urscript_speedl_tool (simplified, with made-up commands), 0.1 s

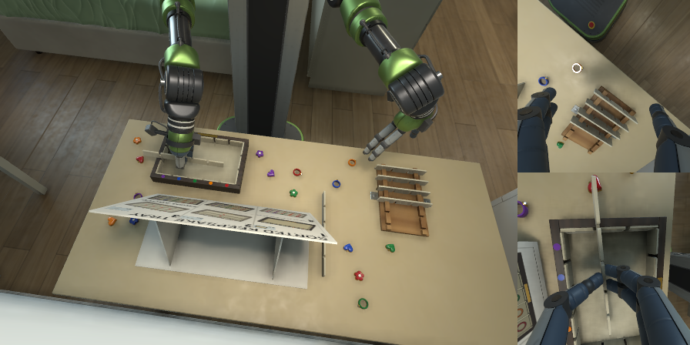R -183 681 416, -13 98 12, 10 -11 99, 0, tips 0 -8 144, 12 8 146, -12 8 146. L 377 618 431, 0 100 0, 90 0 44, 126, tips 0 75 145, 12 -74 147, -12 -74 147. Base. Camera 730, 3 88 48, 100 -3 0

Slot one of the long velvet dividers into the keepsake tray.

right: speedl(in_tool([0.001, -0.007, -0.014, 0.00, 0.00, 0.00]), a=5)
right: rq_move(255)
right: set_thumb([0.000, 0.000, 0.000])
right: set_index([0.000, 0.000, 0.000])
right: set_middle([0.000, 0.000, 0.000])
left: speedl(in_tool([0.000, 0.000, 0.000, 0.00, 0.00, 0.00]), a=5)
left: rq_move(0)
left: set_thumb([0.000, 0.000, 0.000])
left: set_index([0.000, 0.000, 0.000])
left: set_middle([0.000, 0.000, 0.000])
set_base([0.000, 0.000, 0.00])
